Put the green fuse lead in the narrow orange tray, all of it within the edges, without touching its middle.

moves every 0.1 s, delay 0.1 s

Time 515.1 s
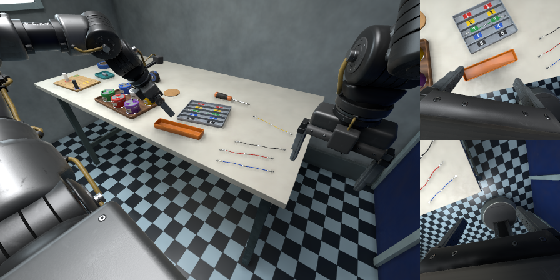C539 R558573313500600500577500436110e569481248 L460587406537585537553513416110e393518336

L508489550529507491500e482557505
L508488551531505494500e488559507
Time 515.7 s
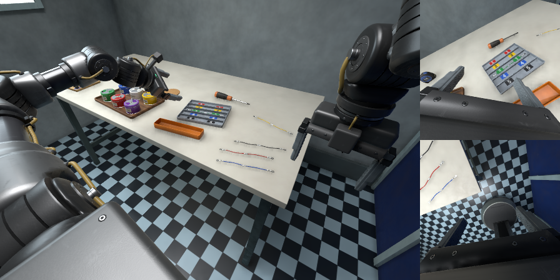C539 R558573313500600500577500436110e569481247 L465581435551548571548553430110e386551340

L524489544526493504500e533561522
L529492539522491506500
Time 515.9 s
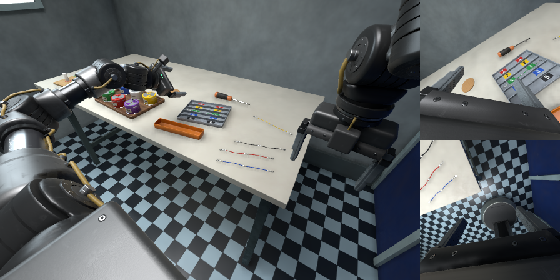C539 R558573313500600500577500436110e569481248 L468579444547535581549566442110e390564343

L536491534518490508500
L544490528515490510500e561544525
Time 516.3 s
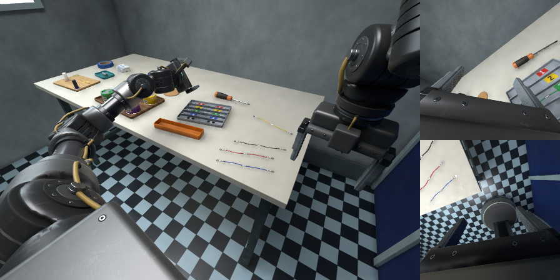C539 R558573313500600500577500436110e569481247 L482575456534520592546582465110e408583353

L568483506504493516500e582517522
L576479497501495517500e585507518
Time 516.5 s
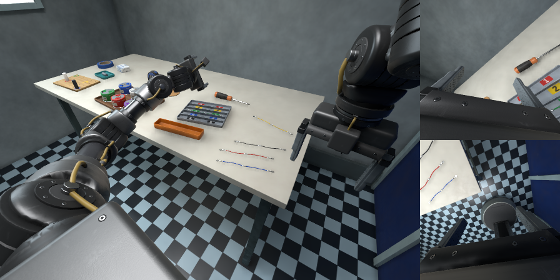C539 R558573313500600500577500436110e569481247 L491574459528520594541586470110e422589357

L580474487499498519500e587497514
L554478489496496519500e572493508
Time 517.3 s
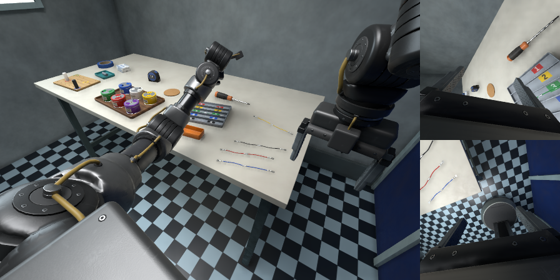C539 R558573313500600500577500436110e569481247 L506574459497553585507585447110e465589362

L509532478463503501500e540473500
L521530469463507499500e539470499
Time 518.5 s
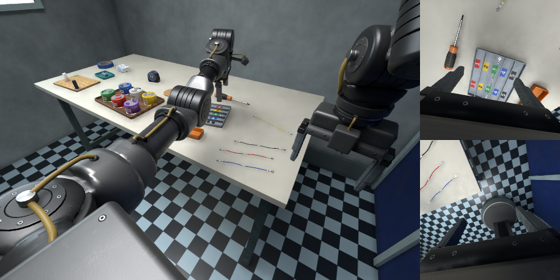C539 R558573313500600500577500436110e569481248 L515592441505598517472518406110e487564363

L501500498498503500500
hold
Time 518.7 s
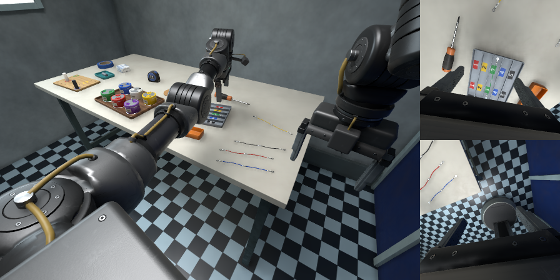C539 R558573313500600500577500436110e569481248 L515592441505599515470516406110e487562363

hold
hold
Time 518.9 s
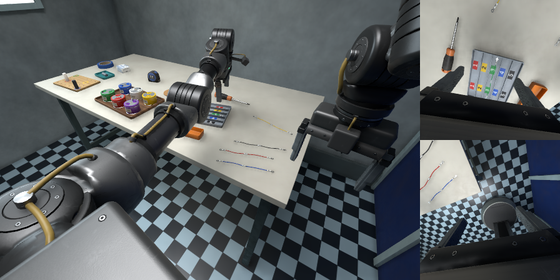C539 R558573313500600500577500436110e569481248 L515592441505599515469515406110e487562363

L499510499498500501460
L499521499497500501460
L499533500496500501460
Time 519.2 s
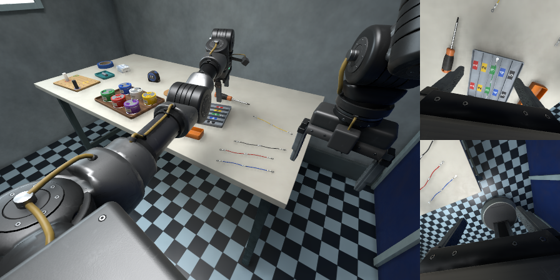C539 R558573313500600500577500436110e569481248 L515593441505599514469515406104e487561363

L500538500497500501460
L500534500499500501460
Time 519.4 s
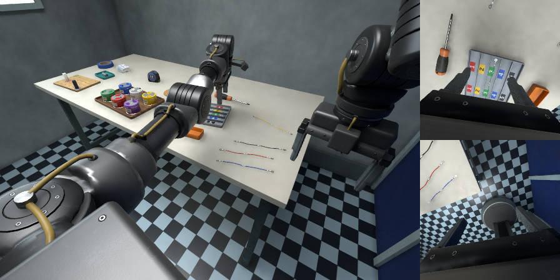C539 R558573313500600500577500436110e569481248 L515599441504599511469512406076e487562363

L500525499500500500460
L500512500500500500463
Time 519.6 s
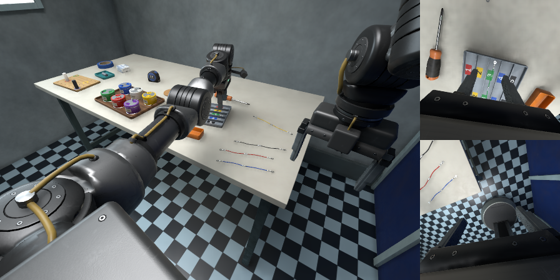C539 R558573313500600500577500436110e569481248 L515606440503599510469510406047e487564363

L500504500
hold
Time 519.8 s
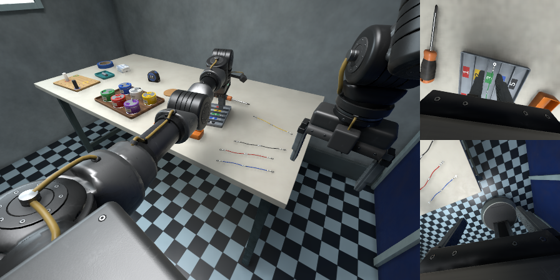C539 R558573313500600500577500436110e569481247 L515609440504599510469510406018e487567363

hold
hold
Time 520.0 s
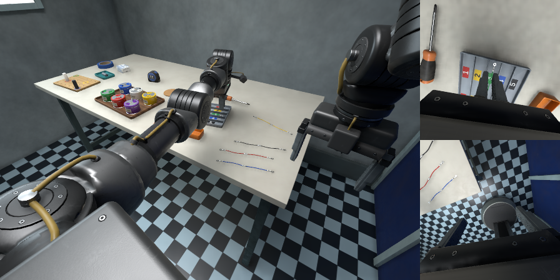C539 R558573313500600500577500436110e569481248 L515609441503599510469510406010e487566363

L499506499
L498513497499499500500
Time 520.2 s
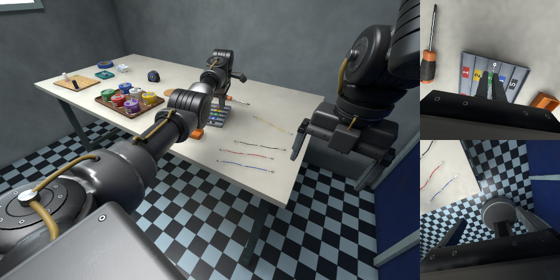C539 R558573313500600500577500436110e569481248 L515610441503599510469510406010e487566363

L498518497498499500500
L498518498498500501500
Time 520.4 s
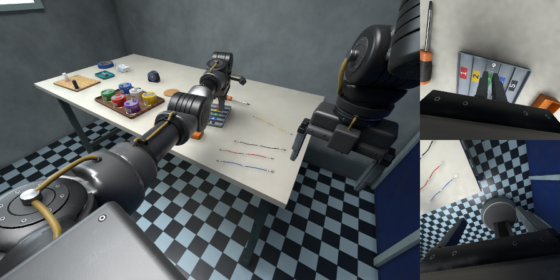C539 R558573313500600500577500436110e569481248 L514613440503600509469510405010e487568363

L499516498
L499514499
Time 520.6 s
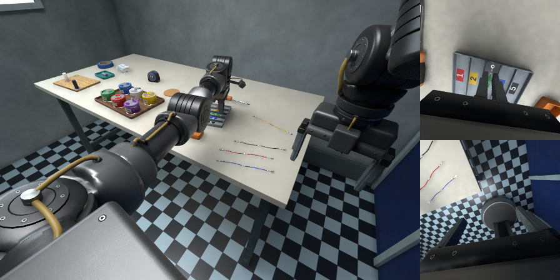C539 R558573313500600500577500436110e569481247 L514616440503600508469508405010e487569362

L500510500
L500507500
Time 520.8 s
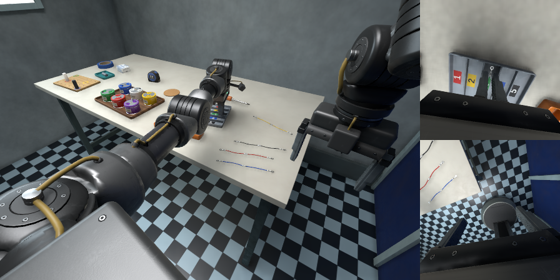C539 R558573313500600500577500436110e569481248 L514619439502600508469508405010e486570362

L500503500
hold
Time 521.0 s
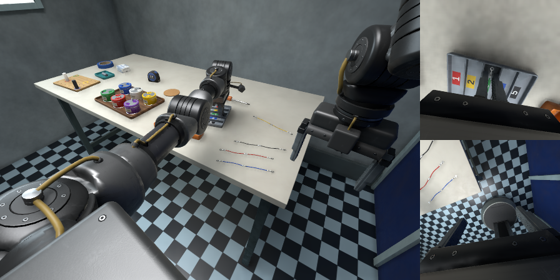C539 R558573313500600500577500436110e569481248 L514620439502600508469508405010e486570362

hold
L500500500500500500490
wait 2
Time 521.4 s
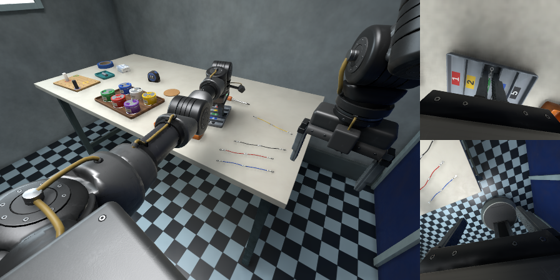C539 R558573313500600500577500436110e569481248 L514620440502600508469508405010e486571362

hold
hold
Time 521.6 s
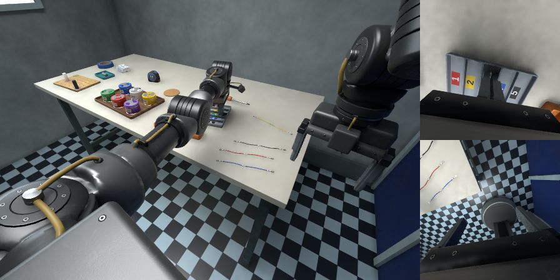C539 R558573313500600500577500436110e569481248 L514620440502600508469508405003e486571362

hold
R500499500
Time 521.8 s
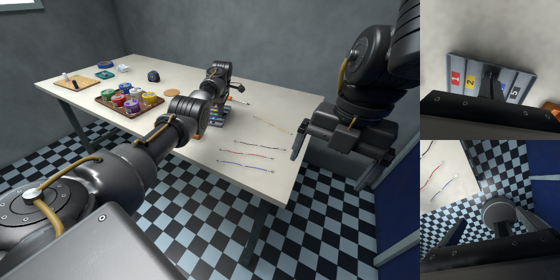C539 R558573313500600500577500436110e569481248 L514620440502600508469508405003e486571362

R500497500 L500497500
R500493500e500492500 L500493500e502493499
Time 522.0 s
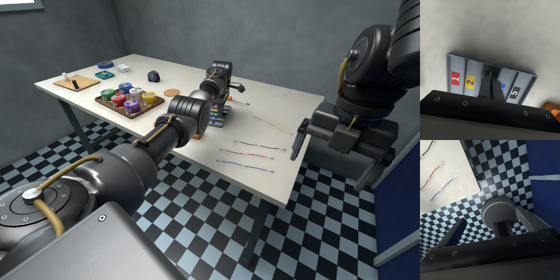C539 R558573313500600500577500436110e569481248 L514620440502600508469508405003e486571362

R500487499e500486500 L500487500e502487499
R500482499e500481501 L500482499e501481499
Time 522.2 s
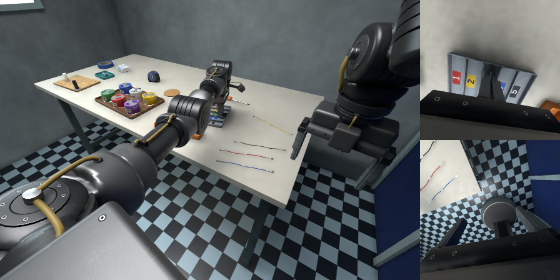C539 R558573313500600500577500436110e569482247 L514620440503600508469508405003e487571362

R500479499e500479500 L500478499e500479500
R500474500e500476499 L500474500e500476500
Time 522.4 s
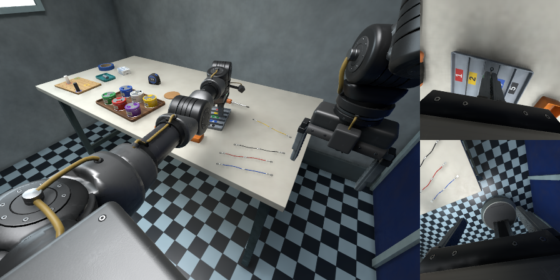C539 R558573313500600500577500436110e569482247 L514620440502600508469508405003e487572362

R500471500e499475498 L500471500e500475500
R500472500e499475498 L500472500e500476500
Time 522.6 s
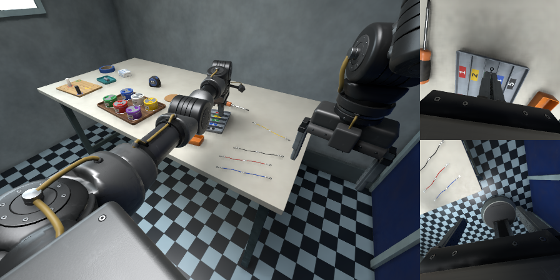C539 R558572313500600500577500436110e569482247 L514619440502600508469508405003e487572362

R500475500e499477499 L500475499e500476500
R500478500e500478500 L500477500e500477500
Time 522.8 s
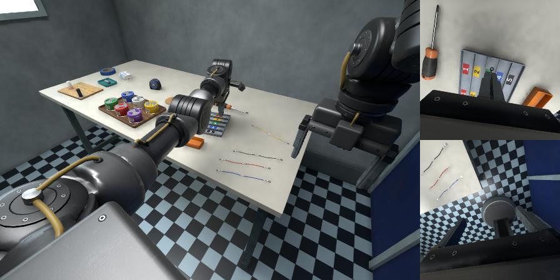C539 R558571313500600500577500436110e569482247 L514618440502600508469508405003e487571362

R500479500e500478500 L500479500e500478500
R500478499e500478500 L500478500e500478500
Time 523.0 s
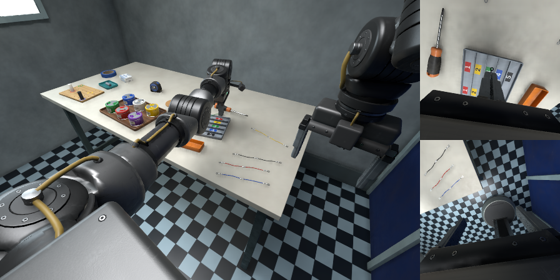C539 R558571313500600500577500436110e569482247 L514618440502600508469508405003e487571362

R500478499e500477500 L500478499e500478500
R500476499e500476500 L500475499e500477500
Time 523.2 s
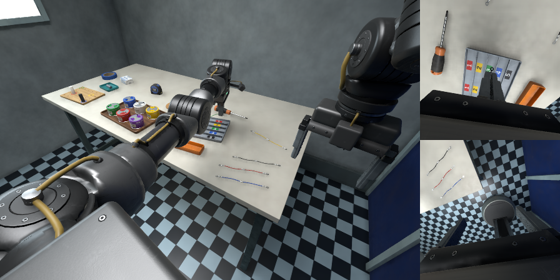C539 R558571313500600500577500436110e569482247 L514618439502600508469508405003e487571362

R500477500e501477501 L500477499e500477500
R500476500e500477500 L500476500e500476500
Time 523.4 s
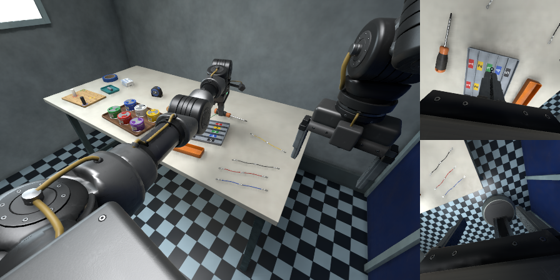C539 R558572313500600500577500436110e569482247 L514618439502600508469508405003e487571362

R500477500e500477500 L500478500e500477500
R500478500e500477500 L500477500e500477500
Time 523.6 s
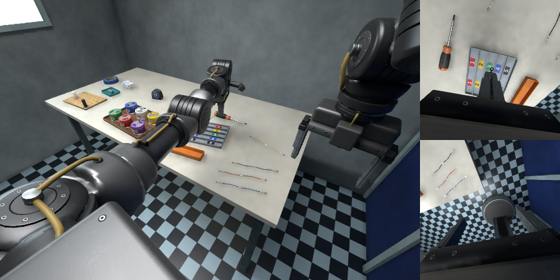C539 R558571313500600500577500436110e569482247 L514618439502600508469508405003e487571362

R500477500e500477500 L500477500e500477500
R500477500e500477500 L500477500e500477500
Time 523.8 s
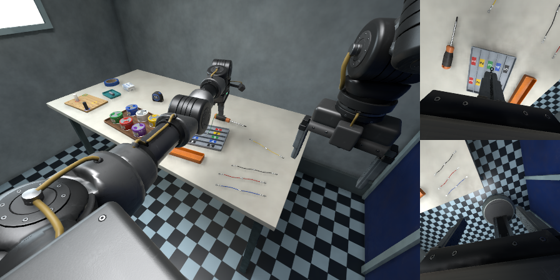C539 R558572313500600500577500436110e569482247 L514619439502600508469508405003e487571362

R500476500e500477500 L500476500e500476500
R500477499e500477500 L500476500e500477500
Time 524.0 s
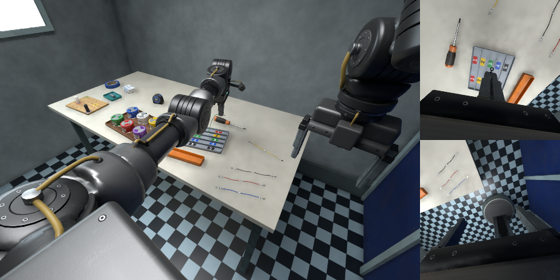C539 R558572313500600500577500436110e569482247 L514618440502600508469508405003e487571362

R500478499e500478500 L500477500e500478500
R500478499e500478500 L500478500e500479500
